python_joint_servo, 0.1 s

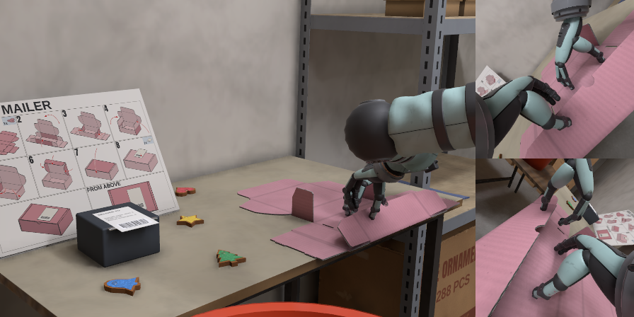R joints 71 23 -59 45 118 -66 -42, 603 -39 13, 1 2 -100, 18 98 2, 80, tips 13 -7 103, 17 85 105, 3 86 105. L joints 76 38 -83 98 48 -79 111, 557 47 48, 17 -1 -99, -98 9 -17, 35, tips 13 -11 105, 18 -59 105, 4 -59 105. Torso joints 238. Base. Camera -171 1102 471, 70 -67 -25, -69 -73 1
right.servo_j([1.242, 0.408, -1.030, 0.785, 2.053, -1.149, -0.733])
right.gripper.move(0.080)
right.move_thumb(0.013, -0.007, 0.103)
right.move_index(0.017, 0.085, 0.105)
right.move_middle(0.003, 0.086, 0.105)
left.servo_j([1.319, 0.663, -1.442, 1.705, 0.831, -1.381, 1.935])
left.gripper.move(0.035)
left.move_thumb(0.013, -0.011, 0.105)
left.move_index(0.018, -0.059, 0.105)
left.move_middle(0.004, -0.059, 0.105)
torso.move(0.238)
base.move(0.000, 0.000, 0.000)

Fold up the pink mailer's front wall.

right.servo_j([1.248, 0.379, -1.039, 0.732, 2.055, -1.169, -0.748])
right.gripper.move(0.065)
right.move_thumb(0.013, -0.003, 0.104)
right.move_index(0.018, 0.085, 0.105)
right.move_middle(0.005, 0.083, 0.107)
left.servo_j([1.318, 0.660, -1.443, 1.690, 0.818, -1.367, 1.928])
left.gripper.move(0.014)
left.move_thumb(0.012, -0.033, 0.101)
